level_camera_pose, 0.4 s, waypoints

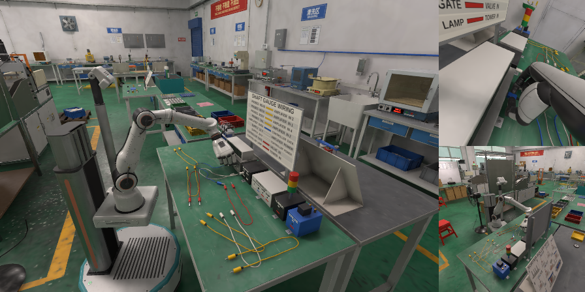R 82 703 1218, 28 96 9, 37 -2 -93, 0, tips 23 51 154, 26 81 156, 10 64 89, -14 61 79, -31 60 72. Base. Camera 1554, 0 42 91, 100 0 0
R520676555528596509537498407000t500500500i500500500m500500500r500500500l500500500 B500500500

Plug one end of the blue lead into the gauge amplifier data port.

R522676556528596509537498407000t504512495i502487494r499500500l501500500
